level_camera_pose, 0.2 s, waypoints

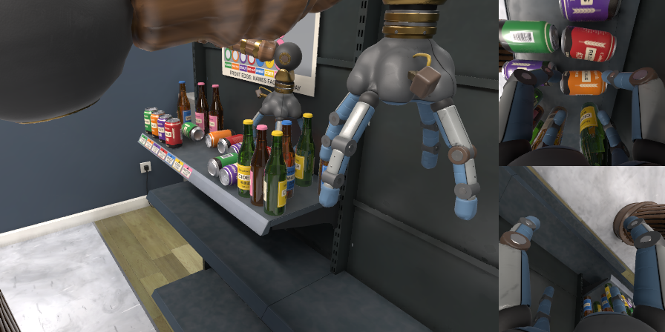R 190 203 468, 0 100 0, -57 0 82, 195, tips 0 -110 179, 109 0 179, 0 109 179, -109 0 179. L 92 394 1136, -7 99 8, 9 -7 99, 107, tips 0 63 179, 63 0 179, 0 -63 179, -63 0 179. Base. Camera 502, 0 38 92, 100 -1 0
R547551367500600500443500582195t500500500i500500500m500500500r500500500 L523599534493599508509493599107t500500500i500500500m500500500r500500500 B500500500

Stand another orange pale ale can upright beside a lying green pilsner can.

L523600534493599508509493599107
